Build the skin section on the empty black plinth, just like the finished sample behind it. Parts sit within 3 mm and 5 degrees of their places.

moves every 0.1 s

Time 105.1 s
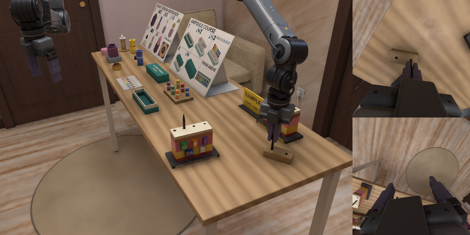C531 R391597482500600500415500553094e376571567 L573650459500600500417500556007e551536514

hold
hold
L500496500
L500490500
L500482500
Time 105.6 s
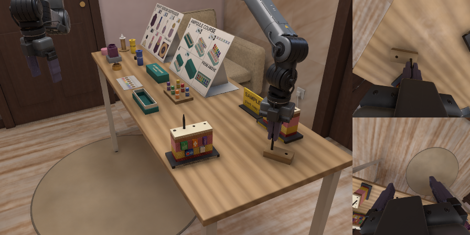C531 R391597482500600500415500553094e376571567 L573648459500600500417500556007e552535516

L500475500
L496469500500501500500
L489465501500504500500
L478467502501507501500
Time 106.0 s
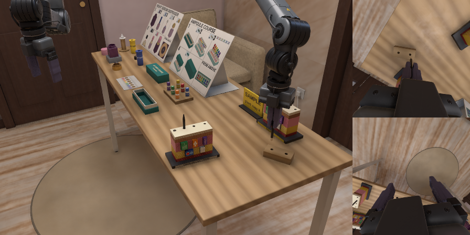C531 R391597482500600500415500553094e377571567 L570635460501600500419501558007e557527522

L468471503501510501500e502498518
L457477503500513500500e499504518
L449482505500515500500e500501512
L446485505500516501500
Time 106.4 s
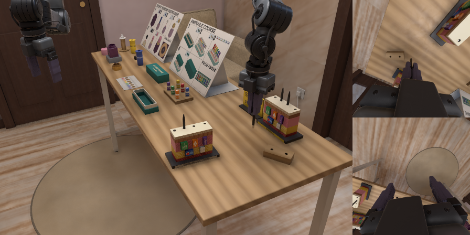C531 R391597483500600500415500553094e376572567 L555625461501600500429501570007e558526529

L445488504500517501500
L443491505501517501500e502495488
L443493504501516501500e502495482
L447497504500515500500
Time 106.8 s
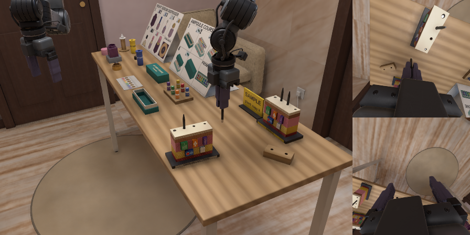C531 R391597482500600500415500553094e376571566 L528619464500600500452500587007e558525525

L451501504500513500500
L461504504500510501500
L472505502500506501500
L484505501500503500500
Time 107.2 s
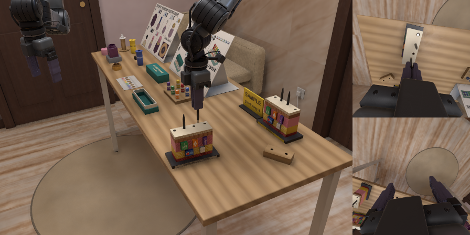C531 R391597482500600500415500553094e376572566 L510620465500600500466500594007e556527517

L492504501
L498503500
L500501500
hold
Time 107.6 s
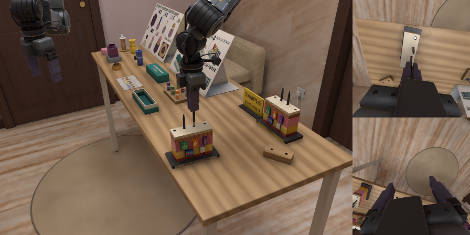C531 R391597482500600500415500553094e376572567 L508622466500600500467500594007e556528516

L500500500
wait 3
L500501500500500501500
L500503500
L500504500500500501500
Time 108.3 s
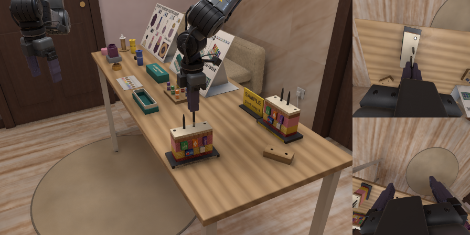C531 R391597482500600500415500553094e376572567 L508622466500600500466500594007e556528516

L500503500
L500504501
L500505501
L500507500
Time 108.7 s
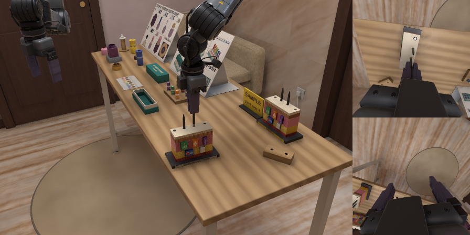C531 R391597482500600500415500553094e376572567 L508624466499600500467500594007e555529517

L500510500
L500514500
L500516500
L500514500
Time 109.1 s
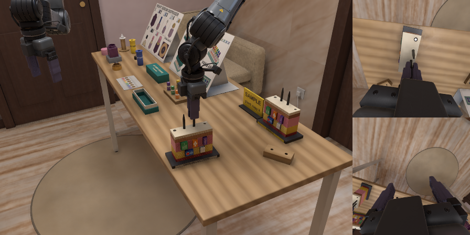C531 R391597482500600500415500553094e376572567 L508630466499600500467500594007e554532517

L500511500
L500511500
L500511500
L500508500
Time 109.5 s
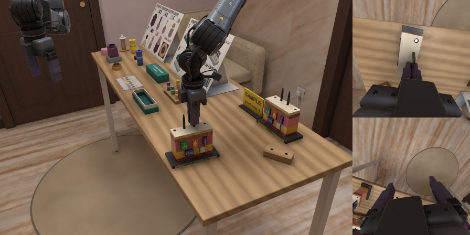C531 R391597482500600500415500553094e376572567 L508635466499600500466500594007e553534517

L500504500500501500510
hold
hold
L500501500
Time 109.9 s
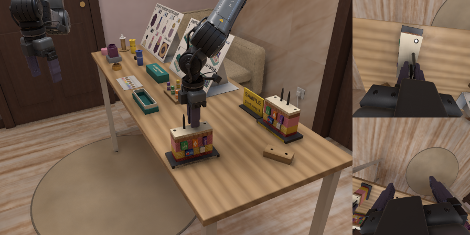C531 R391597482500600500415500553094e376572567 L508636466499600500467500595017e552535517

L500500500
L500495500
L500490500500500499500
L502483499
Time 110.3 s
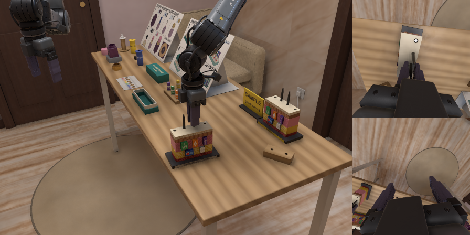C531 R391597482500600500415500553094e376572567 L508634466500600500467500594017e553534517

L504477499500500499505
L512474496
L520474492501500500514
L531479488
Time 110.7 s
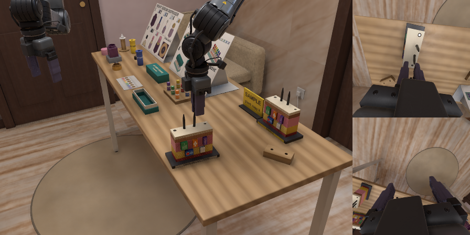C531 R391597482500600500415500553094e376572567 L513623464500600500467500594017e556527517

L538485485500500500521
L539489485
L534491487
L525494490
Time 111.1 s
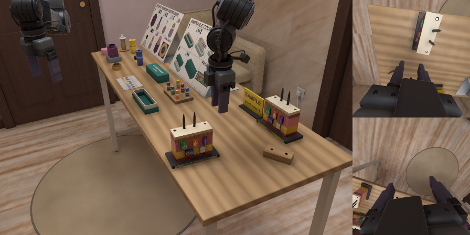C531 R391597482500600500415500553094e376572567 L529617457500600500467500594038e559522519

L515496494
L507498498
L502500499500500500503
hold
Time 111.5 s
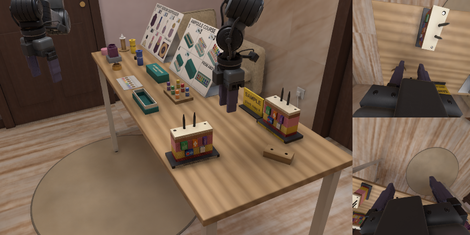C531 R391597482500600500415500553094e376572567 L534616456500600500467500594038e559521519

hold
hold
hold
hold
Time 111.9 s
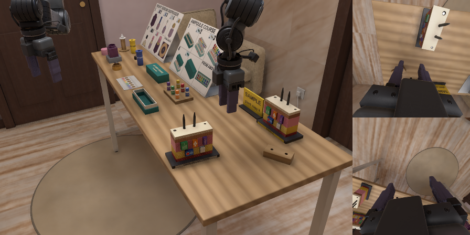C531 R391597482500600500415500553094e376572567 L534616455500600500467500594041e559521519

hold
hold
hold
hold
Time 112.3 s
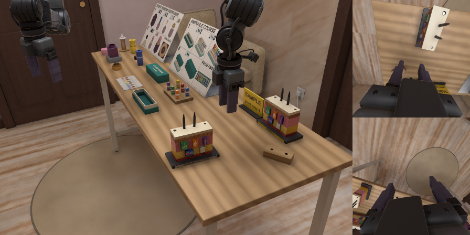C531 R391597482500600500415500553094e376572567 L534616455500600500467500594041e559521519

hold
hold
hold
hold
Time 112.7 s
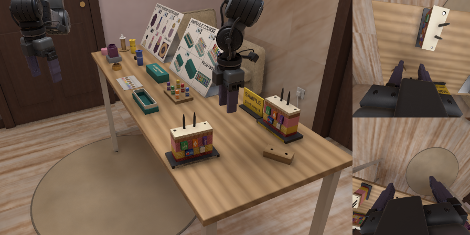C531 R391597482500600500415500553094e376572567 L534617455500600500467500594041e559521519

done
